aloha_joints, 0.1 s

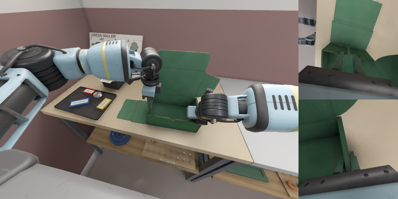R joints 131 34 -114 116 -119 72 -93, 532 -148 24, 47 -7 -88, 3 -100 9, 14. L joints 127 23 -97 91 -83 85 -22, 531 79 81, 1 -1 -100, 100 2 1, 27. Torso joints 380. Base. Head 12 45. Camera 200 16 435, 69 15 -70, 21 -98 0
[2.223, 0.397, -1.692, 1.583, -1.443, 1.492, -0.381, 0.25, 2.284, 0.585, -1.988, 2.029, -2.069, 1.258, -1.615, 0.13, 0.380, 0.000, 0.000, 0.000, 0.208, 0.785]

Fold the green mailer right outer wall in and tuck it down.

[2.238, 0.435, -1.671, 1.594, -1.418, 1.533, -0.581, 0.17, 2.271, 0.559, -2.008, 2.033, -2.132, 1.286, -1.556, 0.11, 0.379, 0.000, 0.000, 0.000, 0.207, 0.785]
